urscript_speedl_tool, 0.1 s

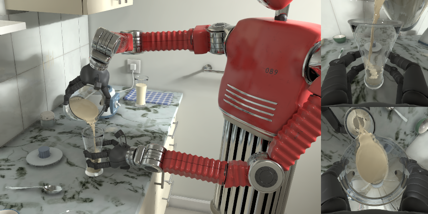R -239 402 991, -34 92 17, -90 -27 -34, 119, tips 18 -68 146, 18 67 146, -18 61 148, -18 -61 148. L -203 563 924, -88 21 42, 43 0 90, 48, tips 18 32 146, 18 -32 146, -18 -29 146, -18 29 146. Camera 651, 2 38 92, 100 -5 0

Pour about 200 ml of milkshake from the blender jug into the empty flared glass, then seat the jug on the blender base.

speedl(in_tool([0.009, -0.002, -0.004, -0.04, -0.11, -0.02]), a=5) # right
rq_move(45) # right
set_thumb([0.000, 0.000, 0.000]) # right
set_index([0.000, 0.000, 0.000]) # right
set_middle([0.000, 0.000, 0.000]) # right
set_ring([0.000, 0.000, 0.000]) # right
speedl(in_tool([0.000, 0.000, 0.000, 0.00, 0.00, 0.00]), a=5) # left
rq_move(188) # left
set_thumb([0.000, 0.000, 0.000]) # left
set_index([0.000, 0.000, 0.000]) # left
set_middle([0.000, 0.000, 0.000]) # left
set_ring([0.000, 0.000, 0.000]) # left
